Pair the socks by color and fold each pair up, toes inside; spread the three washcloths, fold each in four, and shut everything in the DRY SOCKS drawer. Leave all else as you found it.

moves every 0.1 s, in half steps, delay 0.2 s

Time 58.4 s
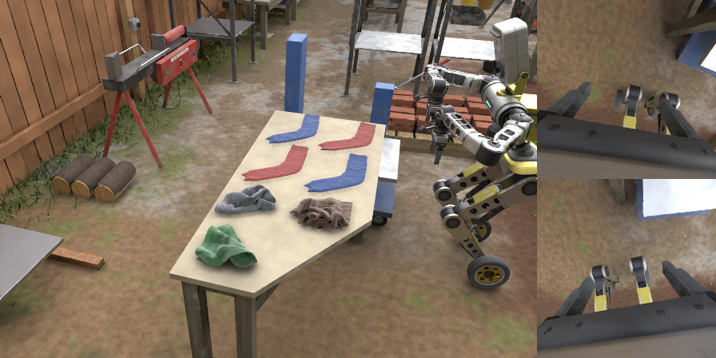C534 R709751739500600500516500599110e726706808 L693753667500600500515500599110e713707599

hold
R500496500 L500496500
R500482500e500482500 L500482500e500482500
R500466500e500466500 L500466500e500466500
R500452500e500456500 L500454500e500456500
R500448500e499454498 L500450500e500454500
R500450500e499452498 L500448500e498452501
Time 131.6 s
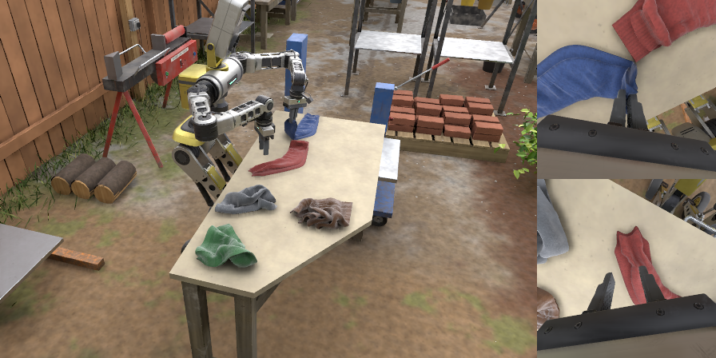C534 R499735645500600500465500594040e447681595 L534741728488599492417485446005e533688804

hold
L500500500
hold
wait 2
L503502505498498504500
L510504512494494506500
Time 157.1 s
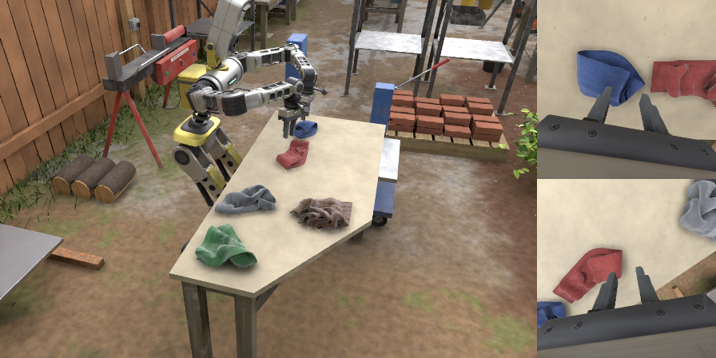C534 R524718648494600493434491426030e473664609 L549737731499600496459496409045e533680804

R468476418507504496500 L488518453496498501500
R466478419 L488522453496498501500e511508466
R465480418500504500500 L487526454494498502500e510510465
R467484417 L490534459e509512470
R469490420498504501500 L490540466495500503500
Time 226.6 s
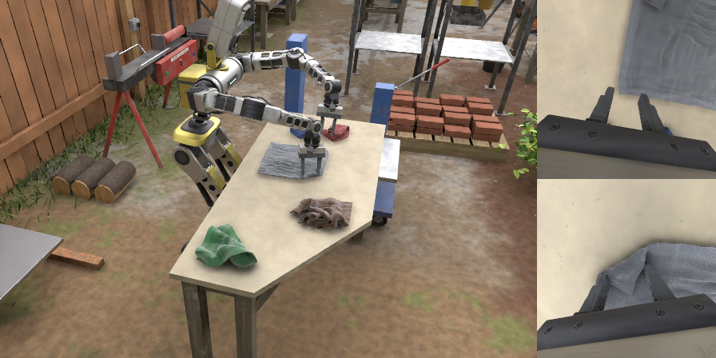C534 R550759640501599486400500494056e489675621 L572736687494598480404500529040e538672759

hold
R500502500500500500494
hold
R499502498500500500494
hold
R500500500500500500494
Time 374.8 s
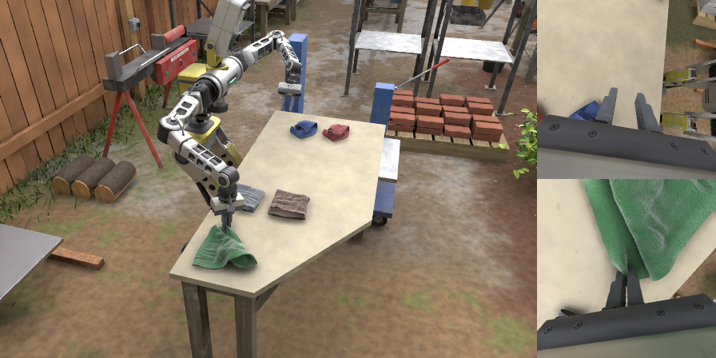C534 R465761551493600496411492456004e415684595 L526725726482576438404500528030e515669827

R500484500499500496504
R499466496497502492500
R500452493496504491500
R502442492496504491500
R502438489495504492500
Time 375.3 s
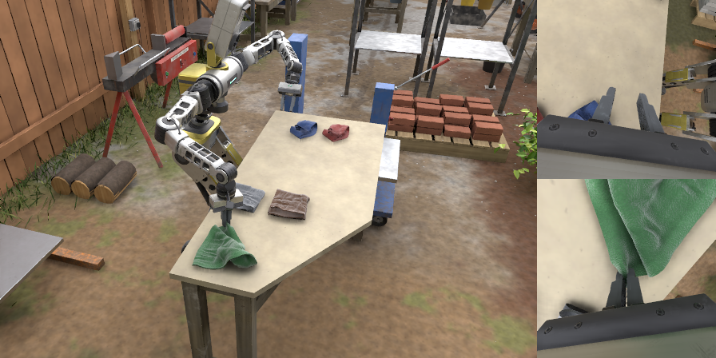C534 R465756551497600495410495457004e412684596 L526725726481576438404499528036e515669827

R502430482490506492500 L501500497497500499500
R504424476485506491500 L501498494
R505418471482506490500 L500498493496500501500
R504414466481506493500 L502498492
R506410465481506493500 L502498489497500502500
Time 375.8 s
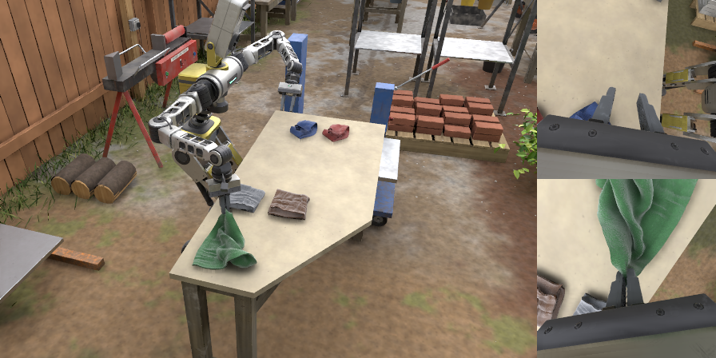C534 R466737546505599486408499461004e406684597 L526724725481576437404500528036e515670827

R510408467481506493500 L503498486497500502500
R509408473481508493500 L503498486496500501500
R507408478483508492500 L503498486494500502500
R508410487483506489500 L503496486494500502500
R508412495487506487500 L503496483492500503500
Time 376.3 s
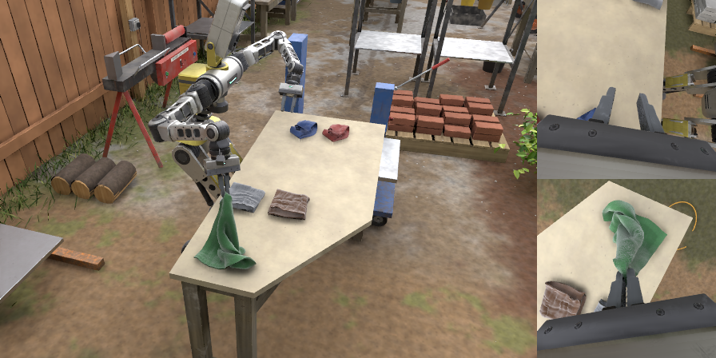C534 R468713538510594469406499467004e407683597 L526724722480573434404500529036e517670826

R508412497490506488500 L504496481492500503500
R509412499491504487500 L506496480489500502500e510498489
R508412502490504488500 L505494478489500502500e510498489
R508412502490506488500 L504494476491500501500
R509416503491506487500 L505496475492500503500
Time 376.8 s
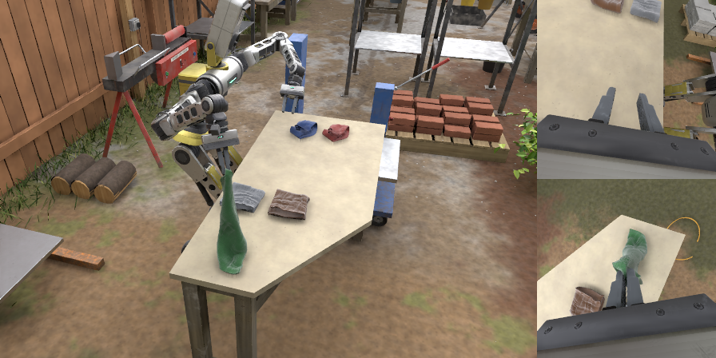C534 R470689537519589458405507471004e411680596 L527723717479567429404500529036e519670824

R510422505491506487500 L507496474491500504500
R510430508493504486500e516478499 L506494472489500502500
R514436510496504483500e513474501 L506494472489500502500
R518440520504504481500 L505494471491500504500
R526442533515502478500 L506494470489498505500
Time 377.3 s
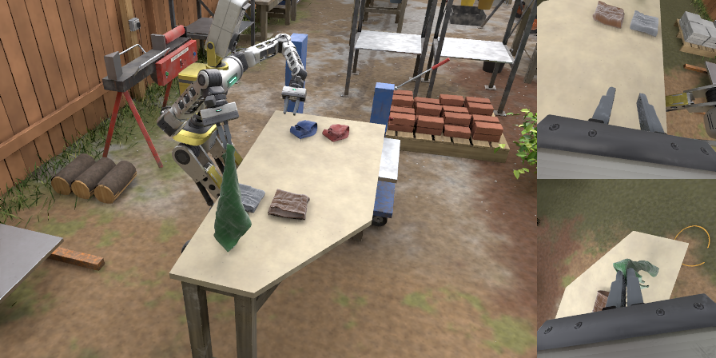C534 R473668538528582451405517475004e417675595 L529721710477560424404500529036e523672820

R536446548518500476500 L506492470486500504500
R540452557520500475500 L507494467486500504500
R542460561520502475500 L507494467488500503500
R543470562521502477500 L505494468488500503500
R542484564524500482500 L506494472488500503500
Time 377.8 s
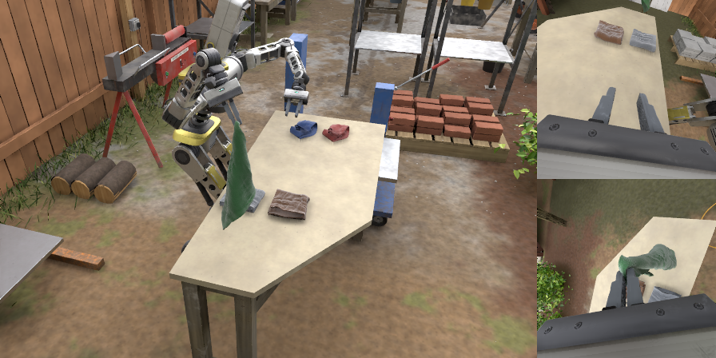C534 R481653550544581461410540480004e422668595 L530720701475551417404499529036e527676815

R540494565529500486500 L507494474489500502500
R540502565531500489500 L507494474491498501500
R540502569532500491500 L505494475491498504500
R542500571533500493500e510498501 L504494476491500504500e507530486
R543500572534500494500e511492502 L505496478492500503500e506532487
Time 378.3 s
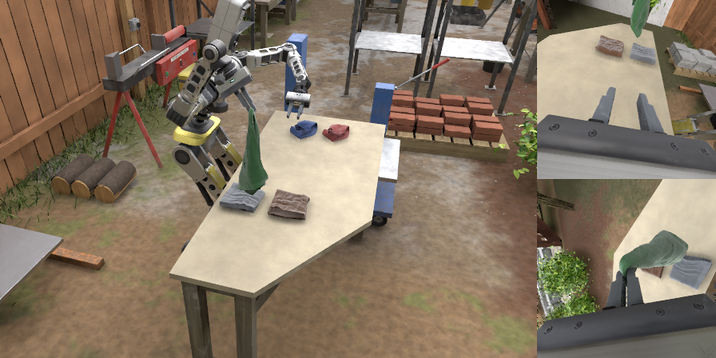C534 R492650567555581481417555493004e426666595 L532718693474542413404500528036e530681811

R542500571534502494500 L505496478491500501500
R540498569533502493500 L505496478489500502500
R539498567533500493500 L504494481491500504500
R538498566533500493500 L502496482492500503500e502528489
R536500562531500496500 L502496482494500502500e501532487
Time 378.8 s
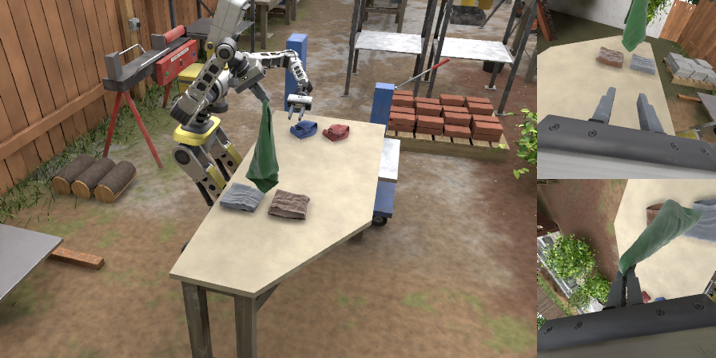C534 R503650586560580505420559512004e429665595 L533717687473533410404500529036e532689807

R534502559528500503500 L503496483494500502500e501528487
R532506556526498507500 L503496483494500502500e502518489
R532508556525498510500 L503498483494500502500e504512488
R531510554527498509500 L503496483494500502500e502516489
R530510552526498507500 L503498486494500502500e500524488
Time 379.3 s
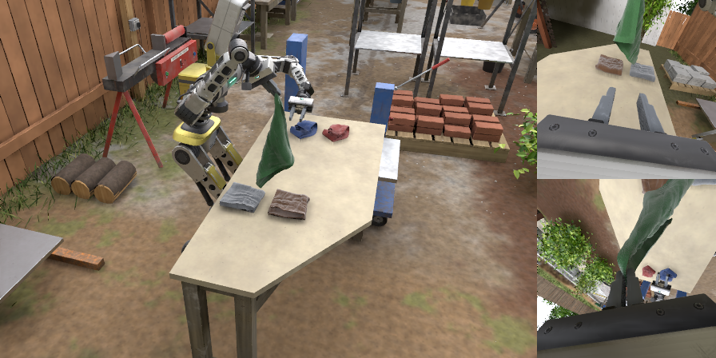C534 R512651602559576527419553527004e434664595 L534716683472527408404500529036e532695804

R528512551526498507500 L503498486494500502500
R526512550524500508500 L504498488494500502500
R521510539522500507500 L503498491
R515506526515500505500 L501498494497500502500
R506502513
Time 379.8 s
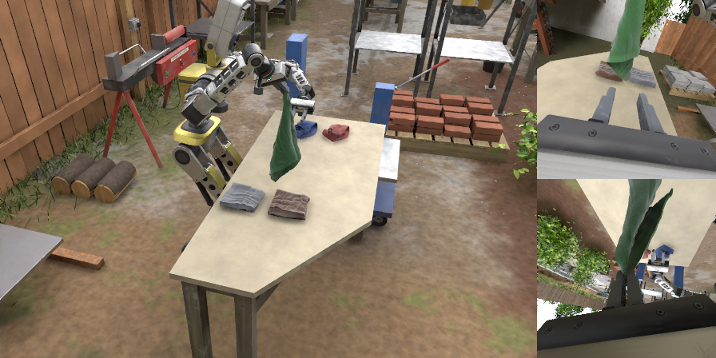C534 R520654616553572545415539537004e439665596 L535715679472522407404500529036e533700800

R502500503503500501500 L499500498
R500500500
hold
hold
hold
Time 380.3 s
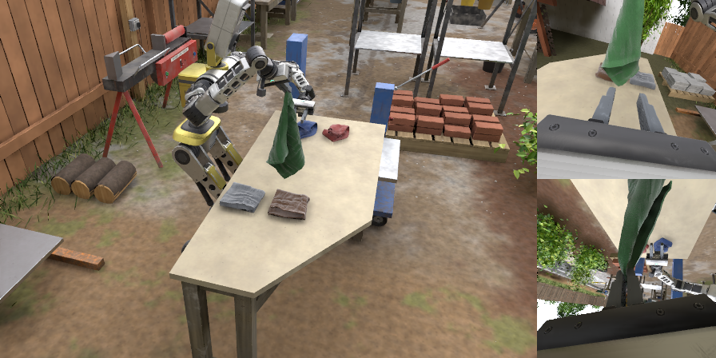C534 R521655619551571549415535539004e441665596 L535715678472521406404499529036e533701800

hold
hold
hold
hold
hold
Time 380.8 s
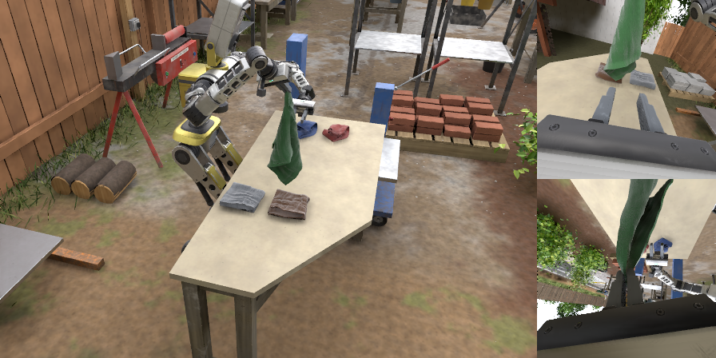C534 R521655619551571549415535539004e441665596 L535715678472521406404499529036e533701800

hold
hold
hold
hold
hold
